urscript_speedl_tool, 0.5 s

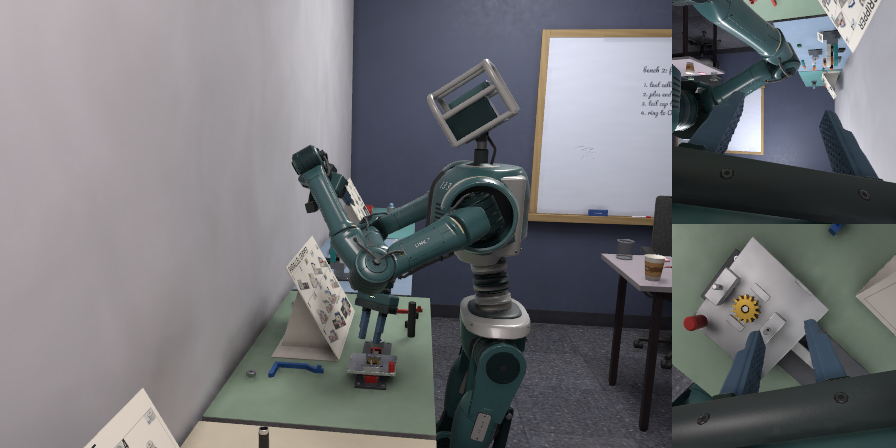R 97 608 1557, -20 96 -22, -73 1 68, 38. L -1 236 1590, 30 51 81, -88 -20 44, 71. Base. Camera 703, 0 19 98, 100 -1 0

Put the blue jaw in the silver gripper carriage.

speedl(in_tool([-0.121, 0.178, -0.068, -0.15, 0.01, 0.66]), a=5) # right
rq_move(166) # right
speedl(in_tool([0.232, 0.013, 0.059, 0.08, 0.49, -0.21]), a=5) # left
rq_move(138) # left
set_base([0.000, 0.000, 0.000])
